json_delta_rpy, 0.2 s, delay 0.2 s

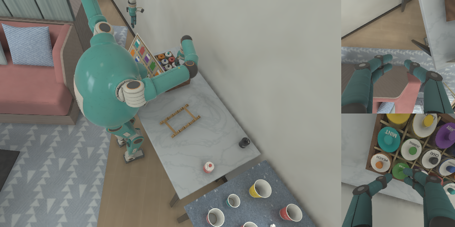R 500 69 897, 0 3 -100, -44 90 3, 23, tips 0 -21 144, 12 18 146, -12 20 146. L 329 545 972, -1 0 -100, -45 -89 0, 25, tips 0 22 146, 12 -20 147, -12 -20 147. Base. Camera -145 -795 1970, 31 43 -85, 88 -46 9

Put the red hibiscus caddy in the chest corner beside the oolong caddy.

{"right": {"position": {"x": -13.7, "y": -52.1, "z": 1.0}, "rotation": {"roll": -0.5, "pitch": 0.2, "yaw": -1.5}, "thumb": {"thumb_x": 0.0, "thumb_y": -1.9, "thumb_z": 1.4}, "index": {"index_x": 0.0, "index_y": 1.2, "index_z": 1.3}, "middle": {"middle_x": 0.0, "middle_y": 1.9, "middle_z": 1.2}}}
